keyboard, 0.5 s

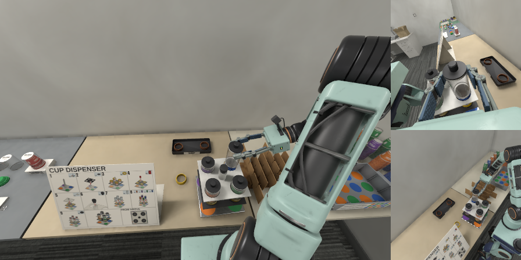R 172 486 393, -90 43 1, 0 -1 100, 58. Base. Camera 773, 0 69 72, 100 0 0

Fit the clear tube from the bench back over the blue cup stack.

> a2 f11 x5
